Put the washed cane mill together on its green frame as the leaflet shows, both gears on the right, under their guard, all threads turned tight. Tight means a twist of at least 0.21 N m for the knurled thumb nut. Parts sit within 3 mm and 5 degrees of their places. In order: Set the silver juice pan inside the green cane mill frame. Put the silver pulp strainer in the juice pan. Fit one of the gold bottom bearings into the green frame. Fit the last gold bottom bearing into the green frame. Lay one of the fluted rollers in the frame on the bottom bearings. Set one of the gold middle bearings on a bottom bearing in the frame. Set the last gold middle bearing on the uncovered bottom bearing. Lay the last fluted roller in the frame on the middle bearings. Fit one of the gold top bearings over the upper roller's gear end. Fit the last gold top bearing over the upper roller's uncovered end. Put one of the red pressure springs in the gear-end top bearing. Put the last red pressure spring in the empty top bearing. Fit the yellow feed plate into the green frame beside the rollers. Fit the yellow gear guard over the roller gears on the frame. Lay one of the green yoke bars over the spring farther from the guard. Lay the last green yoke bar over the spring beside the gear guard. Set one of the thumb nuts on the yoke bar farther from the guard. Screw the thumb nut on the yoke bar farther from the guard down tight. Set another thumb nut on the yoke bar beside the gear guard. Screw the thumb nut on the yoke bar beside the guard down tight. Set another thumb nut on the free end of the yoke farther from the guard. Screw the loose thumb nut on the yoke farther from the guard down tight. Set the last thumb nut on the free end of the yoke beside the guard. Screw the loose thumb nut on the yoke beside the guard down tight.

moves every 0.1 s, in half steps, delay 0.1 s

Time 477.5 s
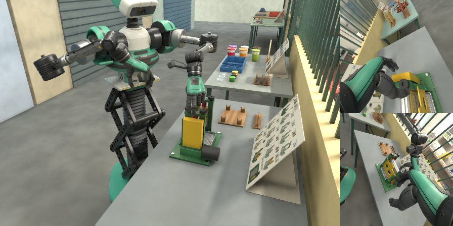C526 R468594501499600501595500531042t515518624i524576626m506576625r490541566l479539559e372577512 L523618498500600501502499600071t525502624i524416625m507416626r490460566l479461560e551570601

L482500466t492496500
L464500475t495491500
L452500492t502488501
L449500508t510488501
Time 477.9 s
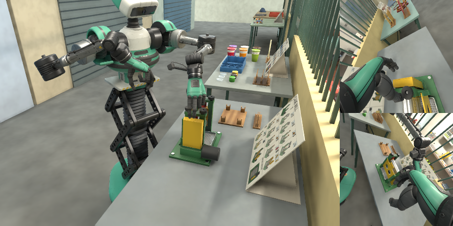C526 R468594501499600501595500531042t515518624i524576626m506576625r490541566l479539559e372577512 L520618493501600501503498600069t501499622i524416625m507416626r490460566l479461560e547570597

L456498523t516489502
L470498534t523489503
L489498532t528492503
L503498524t531492503e516494520
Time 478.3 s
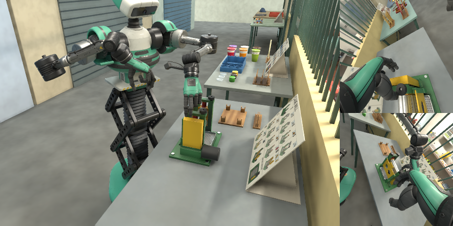C526 R468594500499600501595500531042t515518624i524576626m506576625r490541566l479539559e372577512 L518619499501600501503499600064t503495623i524416625m507416626r490460566l479461560e551570601

L505498510t526489501
L504500499t514491499
L503502497t507494499
L504502501t497502500
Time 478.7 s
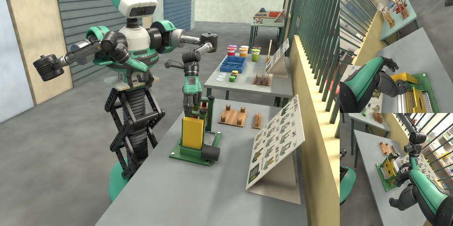C526 R467594500500600501595500531042t515518624i524576626m506576625r490541566l479539559e372577512 L519618500501600501502499600055t530485623i524416625m507416626r490460566l479461560e552570602

Lt494504501
Lt491505501
Lt491504501
Lt490503500
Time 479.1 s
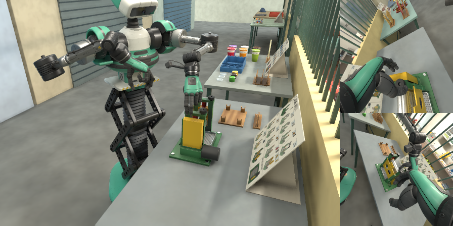C526 R467594500499600501595500531042t515518624i524576626m506576625r490541566l479539559e372577512 L519618501501600501502499600059t525490624i524416625m507416626r490460566l479461560e552570602

Lt489501500
Lt490499500
Lt493499500
L502500501t496498500
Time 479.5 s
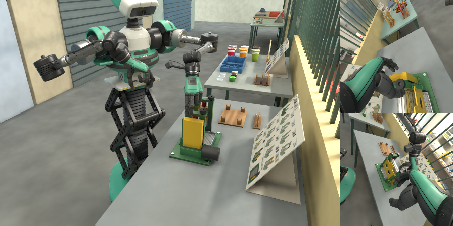C526 R468594500499600501595500531042t515518624i524576626m506576625r490541566l479539559e372577512 L519619501501600501502499600062t512492624i524416625m507416626r490460566l479461560e552570602

hold
Lt500498500
Lt501498500
Lt502498500
L508498494t503498500
L522498486
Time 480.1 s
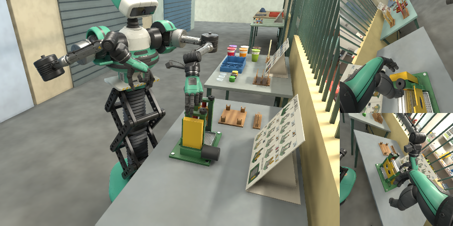C526 R468594500499600501595500531042t515518624i524576626m506576625r490541566l479539559e372577512 L520619501501600501502499600061t511492624i524416625m507416626r490460566l479461560e552570603

L523500476t502497500
L511500466t501495500
L492500466
L473498472t503494500
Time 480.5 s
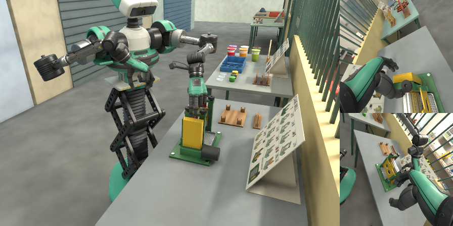C526 R468594500499600501595500531042t515518624i524576626m506576625r490541566l479539559e372577512 L524619495501600501502499600063t512493624i524416625m507416626r490460566l479461560e549570598

L460498487
L450498504t508495500
L454498523t513499501
L468500538t514507501e516492520
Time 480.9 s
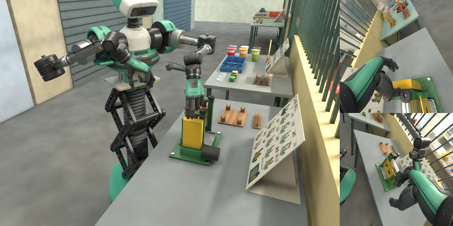C526 R468594500499600501595500531042t515518624i524576626m506576625r490541566l479539559e372577512 L519619493501600501503499600051t505481623i524416625m507416626r490460566l479461560e547570596

L501500540t509511501
L530498531t502508500
L542502514t497505500
L540502492t495502500
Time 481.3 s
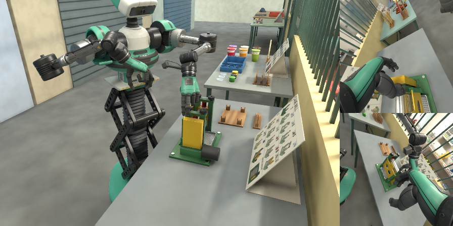C526 R467594501500600501595500531042t515518624i524576626m506576625r490541566l479539559e372576512 L518618500501600501502499600060t522490624i524416625m507416626r490460566l479461560e552570602

L529500476t493500501
L512498464t493496501
L493498464t495494501
L475500473t498491500
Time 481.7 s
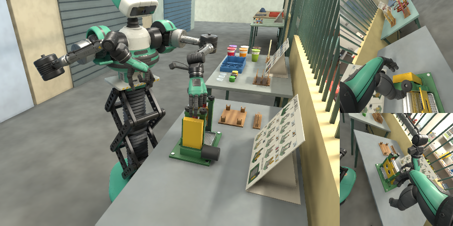C526 R468594500499600501595500531042t515518624i524576626m506576625r490541566l479539559e372576512 L523619496501600501502499600067t514498624i524416625m507416626r490460566l479461560e550570600

L462500487t503491500
L452500505t507492500
L455498521t511495501e505490504
L466498533t517500502
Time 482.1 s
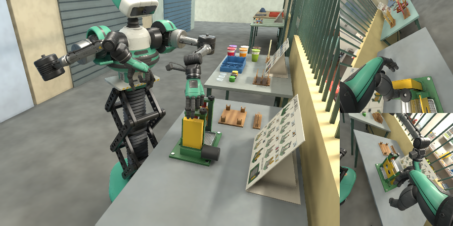C526 R468594500499600501595500531042t515518624i524576626m506576625r490541566l479539559e372576512 L518619493501600501503499600052t498483622i524416625m507416626r490460566l479461560e548570597

L485498539t520508503
L511500537t518519504
L527502528t510524502
L525502515t502523501
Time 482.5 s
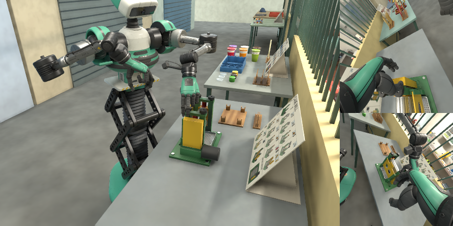C526 R466594500500600501595500531042t515518624i524576626m506576625r490541566l479539559e372577512 L517618499501600501503499600049t524480624i524416625m507416626r490460566l479461560e551570602

L515504505t499517499
Lt493504500
L498500499t491495500
Lt492492500
